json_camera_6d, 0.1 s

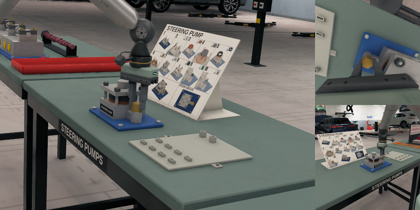R -62 -2 1575, -7 96 26, -81 -21 55, 29. Base. Camera 460, 7 -96 -25
{"arm": {"position": [-0.062, -0.002, 1.575], "rotation": [-0.580, 0.167, -0.798, -0.811, -0.207, 0.546], "gripper": 0.029}, "base": [0.000, 0.000, 0.000]}

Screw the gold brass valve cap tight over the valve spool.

{"arm": {"position": [-0.062, -0.001, 1.574], "rotation": [-0.578, 0.167, -0.799, -0.813, -0.207, 0.545], "gripper": 0.000}, "base": [0.000, 0.000, 0.000]}
